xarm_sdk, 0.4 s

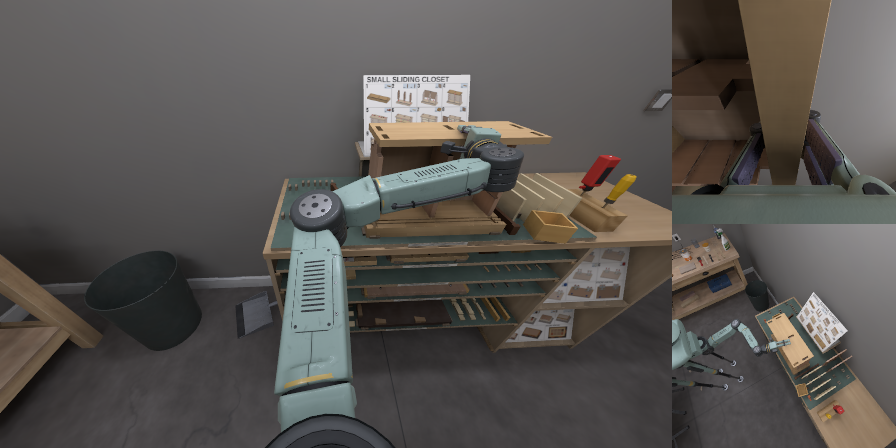R 876 -406 330, 97 -25 0, 0 0 100, 18. Base. Camera 244 -5 511, 80 -4 -60, -6 -100 0
arm.set_servo_cartesian([876.0, -406.3, 329.5, 90.1, -0.1, 75.5])
arm.set_gripper_position(126)
base.move(0.0, 0.0, 0.0)

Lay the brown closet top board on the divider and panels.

arm.set_servo_cartesian([875.9, -406.5, 322.9, 89.2, -0.7, 75.5])
arm.set_gripper_position(5)
base.move(0.1, 0.0, 0.0)
